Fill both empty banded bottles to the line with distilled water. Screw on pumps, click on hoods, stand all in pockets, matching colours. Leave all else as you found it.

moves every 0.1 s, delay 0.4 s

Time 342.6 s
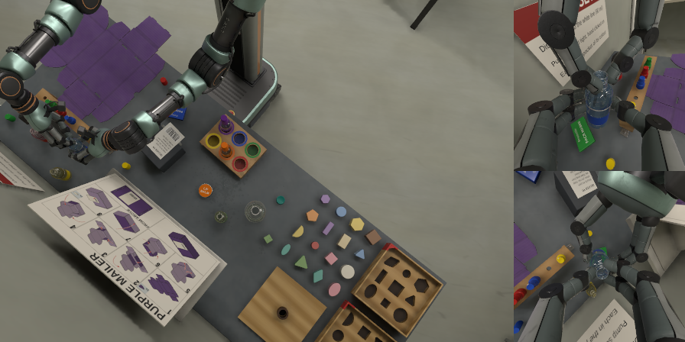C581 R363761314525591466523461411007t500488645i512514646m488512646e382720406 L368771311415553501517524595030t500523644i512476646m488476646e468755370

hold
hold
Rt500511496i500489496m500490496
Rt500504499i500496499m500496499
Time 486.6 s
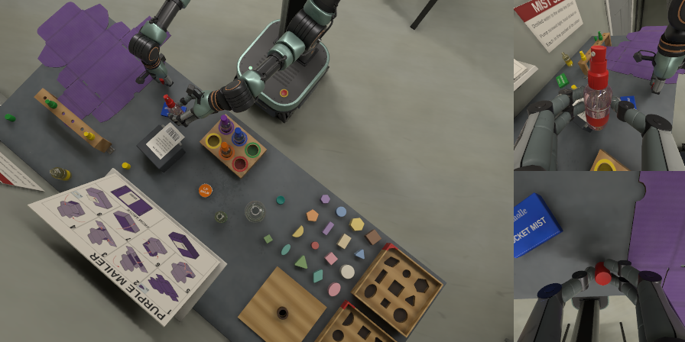C581 R416815385500600500421500562011t500487645i512515646m488516646e457745454 L442772341417555500519530594031t500522643i512474647m488474647e541755401

R509453481495496494500 L499496501
R510452480494496494500t500522489
R510451480493496494500
R510451481493497495500
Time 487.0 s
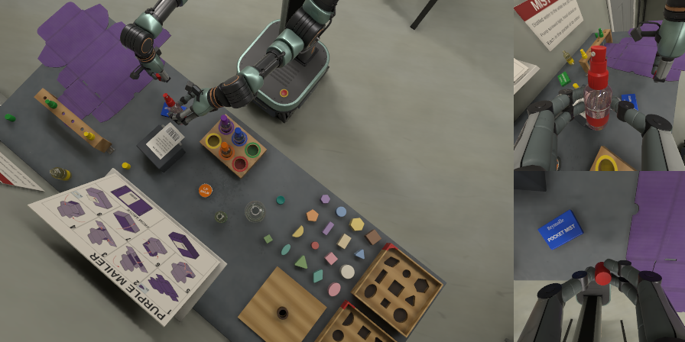C581 R418797380505600495420507559010t500488644i512514646m488516646e457742451 L441770341418557497519532593031t500522643i512474647m488474647e539755403

R510450482493497495500
R511451483493497495500
R511452482493496495500
R512453480492496495500
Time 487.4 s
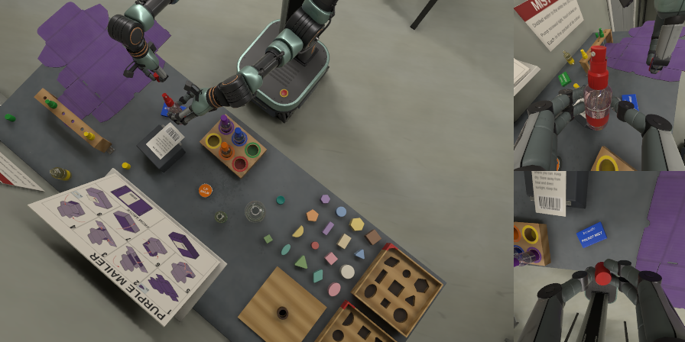C581 R422780372512598488418517554010t500488644i512514646m488516646e455737448 L441770341418557497519532593031t500522643i512474647m488474647e539755403

R513455478492497495500
R515467475492498497500
R515477472492498498500
R513487477493499499500
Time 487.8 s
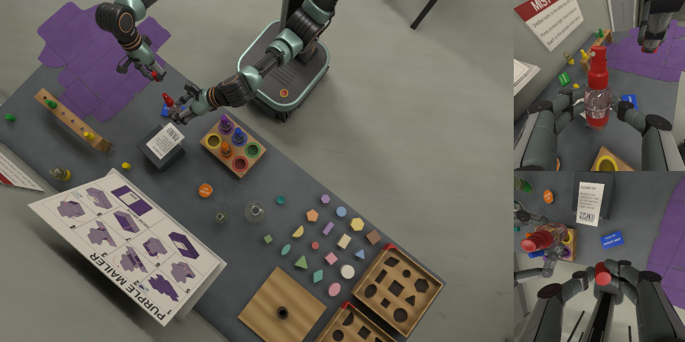C581 R427758362521595477417530547010t500488644i512514646m488516646e453727442 L441770341418557497519532593031t500522643i512474647m488474647e539755403

R508492485495500499500
R504497494
hold
hold
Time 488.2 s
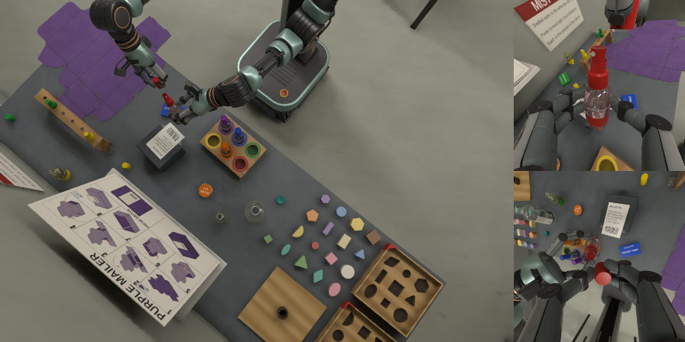C581 R433747351525592468417537541010t500488644i512514646m488516646e453718438 L441770341418557497519532593031t500522643i512474647m488474647e539755403

hold
hold
hold
hold
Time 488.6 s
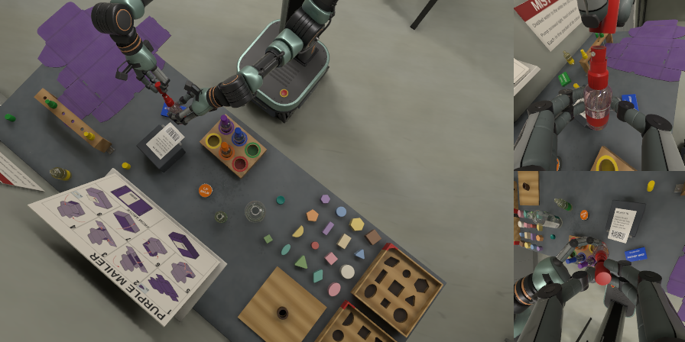C581 R433747349526591467417538541010t500488644i512514646m488516646e453718437 L441770341418557497519532593031t500522643i512474647m488474647e539755403

hold
hold
hold
hold
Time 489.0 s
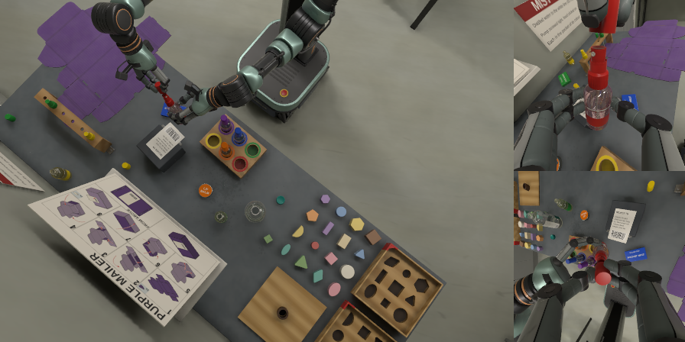C581 R433747349526591466417538541010t500488644i512514646m488516646e453718437 L441770341418557497519532593031t500522643i512474647m488474647e539755403

hold
hold
Rt500521490m500479491
hold
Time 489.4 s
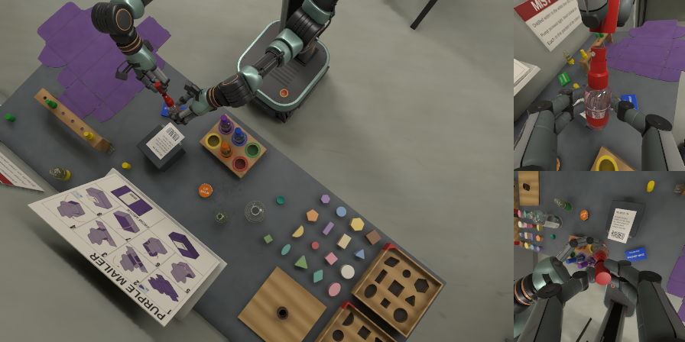C581 R433747349526591466417538541010t500488644i512514646m488516646e453718437 L441770341418557497519532593031t500522643i512474647m488474647e539755403

hold
hold
hold
hold
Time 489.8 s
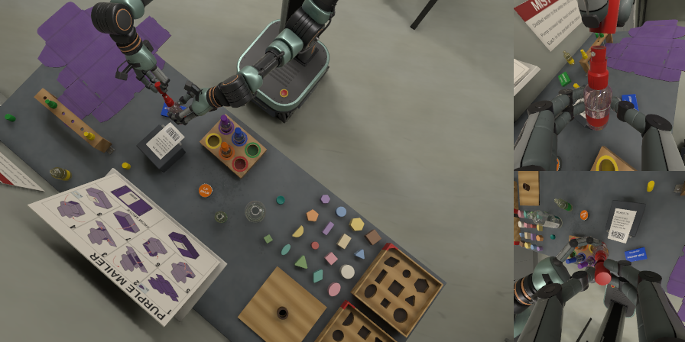C581 R433747349526591466417538541011t500487645i512514646m488516646e453718437 L441770341418557497519532593031t500522643i512474647m488474647e539755403

hold
hold
hold
hold
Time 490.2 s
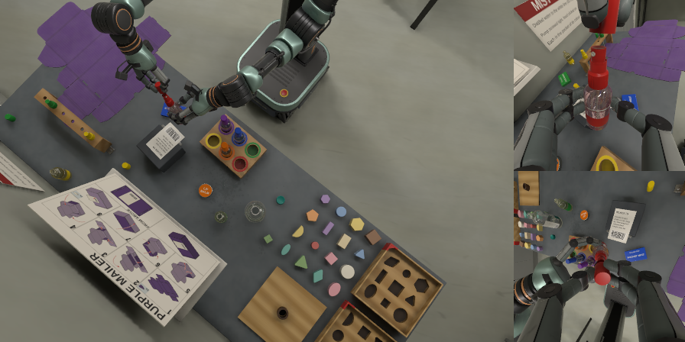C581 R433747349526591466417538541011t500487645i512514646m488516646e453718437 L441770341418557497519532593031t500522643i512474647m488474647e539755403

hold
hold
hold
hold
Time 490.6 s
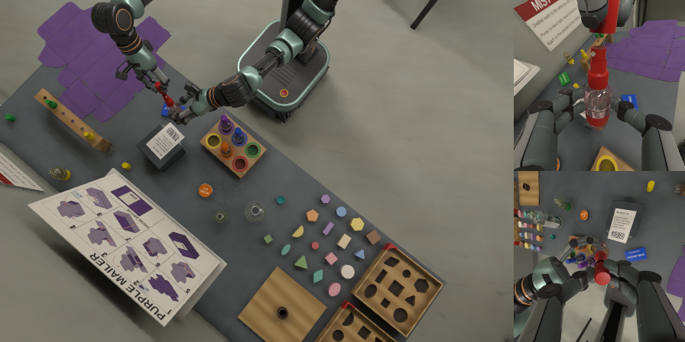C581 R433747349526591466417538541011t500487645i512514646m488516646e453718437 L441770341418557497519532593031t500522643i512474647m488474647e539755403

hold
R501499500501500501500
R502500499502500502500
R502501498503500502500
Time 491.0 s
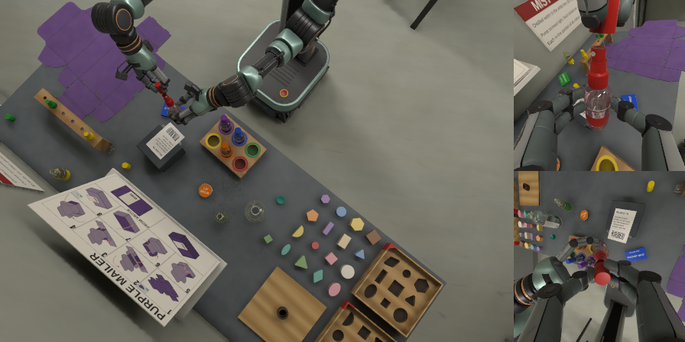C581 R433747349526591466417538541011t500487645i512514646m488516646e453718437 L441770341418557497519532593031t500522643i512474647m488474647e539755403

R503503498503500502500
R502503499
R502503500501500501500
R502504500
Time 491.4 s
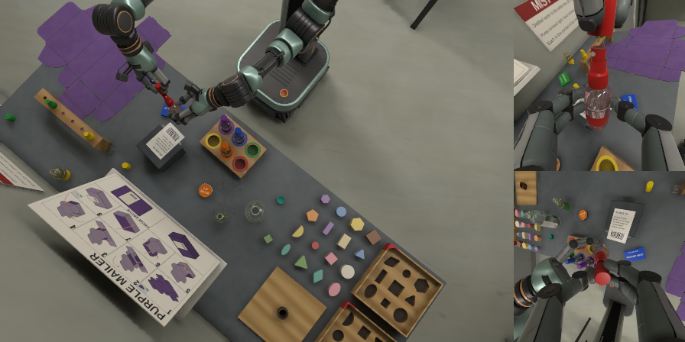C581 R434748348524592469416536542011t500487645i512514646m488516646e454715436 L441770341418557497519532593031t500522643i512474647m488474647e539755403

R503504500
R503504500
R503503501
R502503501
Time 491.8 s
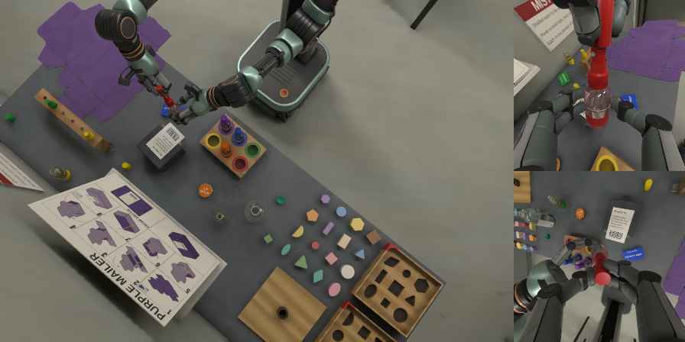C581 R434749347523593471416534542011t500487645i512514646m488516646e454713435 L441770341418557497519532593031t500522643i512474647m488474647e539755403

hold
R501500501
hold
hold
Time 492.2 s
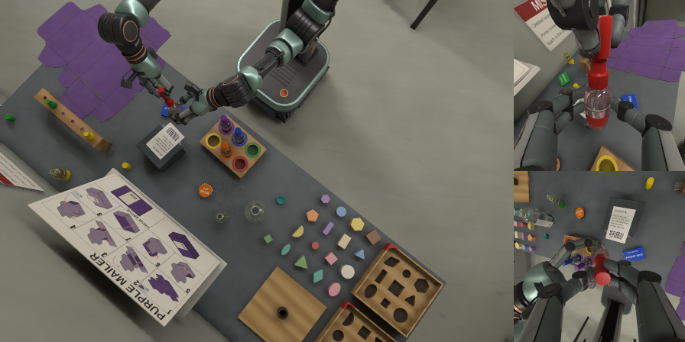C581 R435751347523593471416534542011t500487645i512514646m488516646e454713435 L441770341418557497519532593031t500522643i512474647m488474647e539755403

hold
hold
R501499503
hold
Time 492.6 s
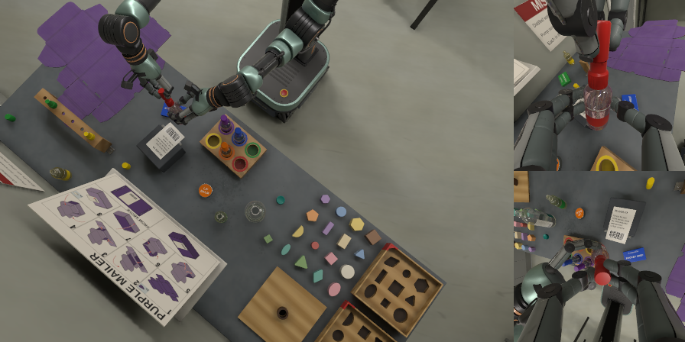C581 R435752346523593471416534542011t500487645i512514646m488516646e454713435 L441770341418557497519532593031t500522643i512474647m488474647e539755403

R502499503
hold
hold
hold
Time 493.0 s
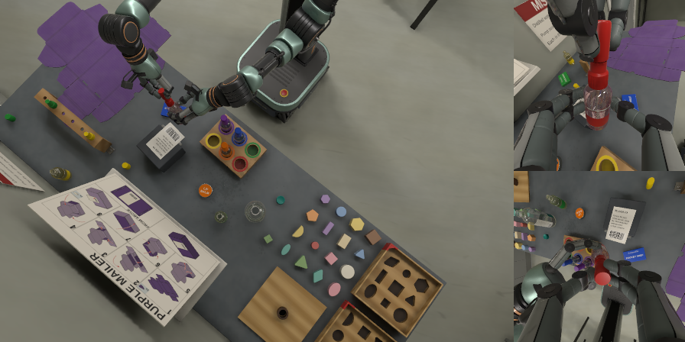C581 R435752347523593471416534542011t500487645i512514646m488516646e454713435 L441770341418557497519532593031t500522643i512474647m488474647e539755403

hold
hold
hold
R501501502
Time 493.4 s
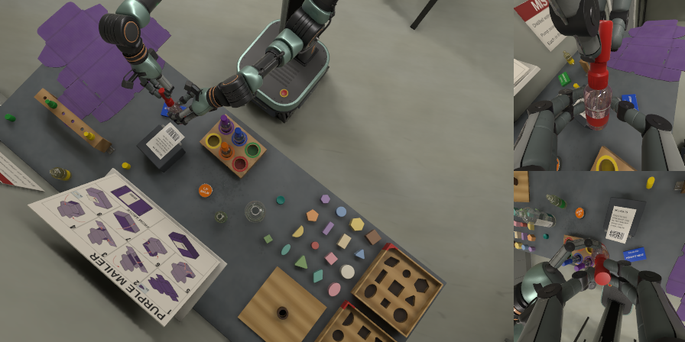C581 R435752347523593471416534542011t500487645i512514646m488516646e454714435 L441770341418557497519532593031t500522643i512474647m488474647e539755403

R501503501
R502504501
R502503500
R503505500t500523488m500478489
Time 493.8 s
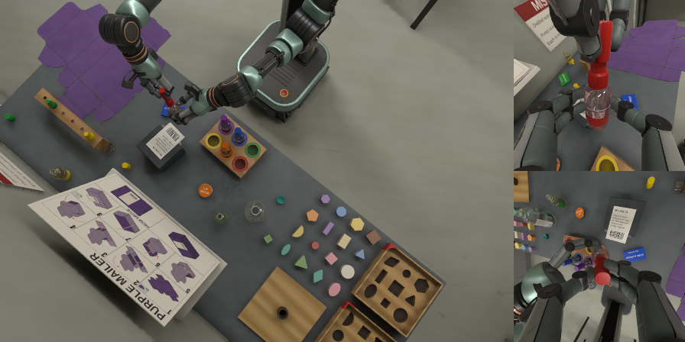C581 R435752347523593471416534542011t500487645i512514646m488516646e454714435 L441770341418557497519532593031t500522643i512474647m488474647e539755403

R503505500t500526486i500480491m500475488
R504506500t500527485i500479491m500475487
R504506500
R504507500
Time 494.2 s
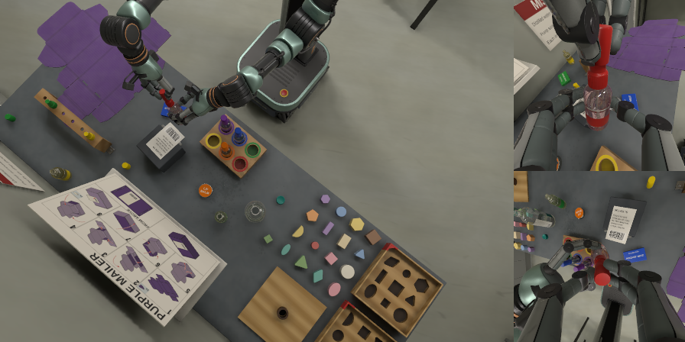C581 R435753346522593471416534542010t500487645i512514645m488516646e455713435 L441771341418558497519532593031t500522643i512473647m488474647e539755403

R501498503 L501499501500500500500
R502497504
hold
hold
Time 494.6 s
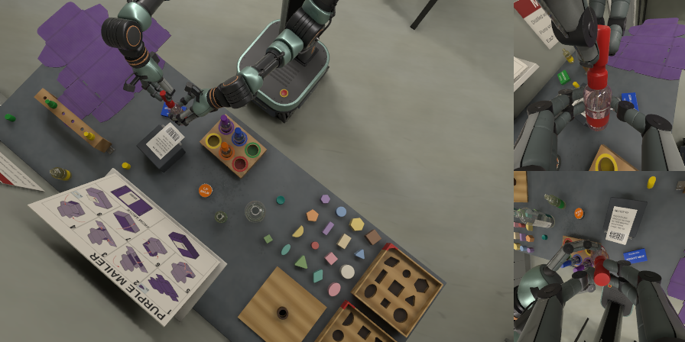C581 R435754345522593471416533542010t500487645i512513645m488515645e455713435 L442772341419558497519531593031t500522643i512473647m488474647e539755402

hold
hold
hold
hold
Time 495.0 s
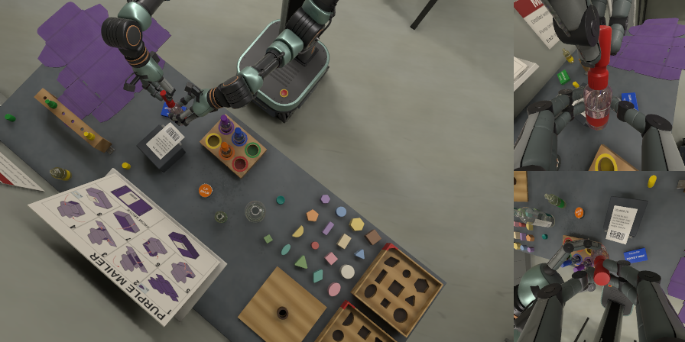C581 R436754346523593471416534542010t500487645i512513645m488515645e455713435 L441772341419558497519531593031t500522643i512474647m488474647e539755402

hold
R501500502500499500500
R502501502
R502502501
